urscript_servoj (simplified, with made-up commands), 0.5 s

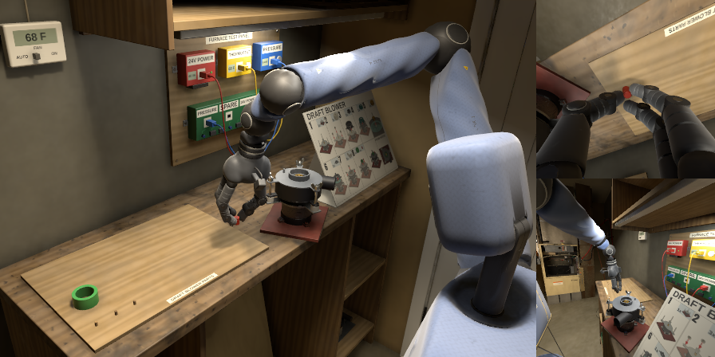R joints 146 32 -116 120 -70 30 112, 650 -119 102, 22 1 -98, 45 89 11, 2, tips 0 -13 176, 15 15 178, -15 7 176. Torso joints 358. Base. Camera -30 583 654, 58 -70 -42, -75 -65 4
servoj([2.5403, 0.5564, -2.0319, 2.0886, -1.2238, 0.5226, 1.9602])
rq_move(252)
set_thumb([0.000, -0.013, 0.176])
set_index([0.015, 0.015, 0.178])
set_middle([-0.015, 0.007, 0.176])
set_torso([0.358])
set_base([0.000, 0.000, 0.0000])

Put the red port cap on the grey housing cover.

servoj([2.6702, 0.6411, -2.1129, 1.9574, -1.3527, 0.6386, 1.6784])
rq_move(255)
set_thumb([0.000, -0.009, 0.174])
set_index([0.015, 0.010, 0.176])
